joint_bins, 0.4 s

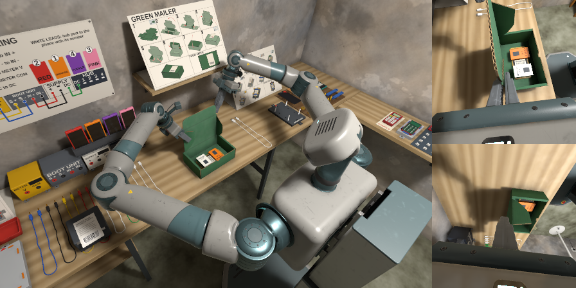R joints 95 34 -78 80 -70 87 -40, 686 -124 206, -2 43 -90, -100 0 3, 0. L joints 93 35 -85 91 112 -71 -36, 654 69 148, -3 -53 -85, -100 0 3, 6. Torso joints 597. Base. Camera -64 485 951, 54 -45 -71, -62 -78 2

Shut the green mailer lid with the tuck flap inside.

154 81 109 104 115 161 148 0 128 128 128 128 128 128 128 1 128 128 128 128
